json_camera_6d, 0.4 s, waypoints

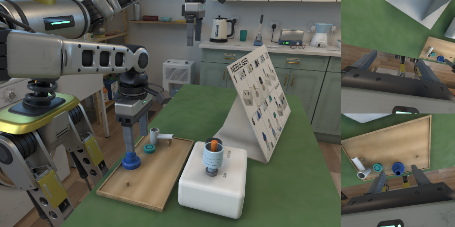R -86 66 631, 0 90 43, -31 41 -86, 71. L 83 -261 858, -1 90 43, -31 41 -86, 110. Camera 1251, 1 -90 -43
{"right": {"position": [-0.086, 0.066, 0.631], "rotation": [0.950, 0.132, -0.281, -0.311, 0.409, -0.858], "gripper": 0.071}, "left": {"position": [0.083, -0.261, 0.858], "rotation": [0.950, 0.139, -0.279, -0.312, 0.406, -0.859], "gripper": 0.110}}

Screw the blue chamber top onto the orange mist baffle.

{"right": {"position": [-0.109, 0.079, 0.652], "rotation": [0.951, 0.136, -0.278, -0.310, 0.411, -0.857], "gripper": 0.071}, "left": {"position": [0.083, -0.261, 0.858], "rotation": [0.950, 0.139, -0.279, -0.312, 0.407, -0.859], "gripper": 0.110}}
